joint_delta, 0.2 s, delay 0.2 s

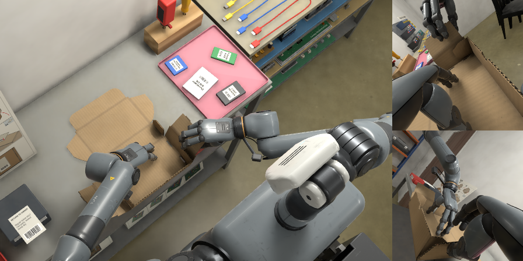R joints -16 60 -44 121 2 8 24, 379 -103 91, 35 47 -81, 48 65 58, 35, tips 14 19 124, 26 70 125, 6 70 125, -13 41 67. L joints 40 51 -75 107 73 -35 -30, 441 42 17, 1 -3 -100, -8 100 -3, 96, tips 17 12 122, 29 -106 123, 6 -107 125, -13 -40 67. Torso joints 797. Camera 49 386 1544, 22 -33 -92, -66 -74 11

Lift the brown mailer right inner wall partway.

R411536535479505577473488t505513498i500500500m500500500r500499500 L503488491485488487513500t501499501i500500500m500501502r500500500
